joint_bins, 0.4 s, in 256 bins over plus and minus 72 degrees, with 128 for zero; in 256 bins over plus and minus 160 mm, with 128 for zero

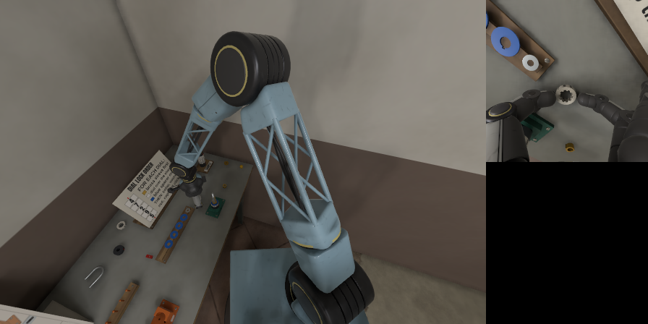R joints -26 40 23 117 -33 28 53, 477 410 9, 3 1 -100, 94 34 3, 34, tips 0 -30 158, 30 124 157, 0 28 160, -30 123 158. Torso joints 452. Base. Camera 17 200 819, 64 -3 -76, -4 -100 0

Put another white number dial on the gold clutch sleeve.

128 128 128 128 128 128 128 43 128 129 128 128 128 128 128 125 128 128 128 128 128 128 128 128
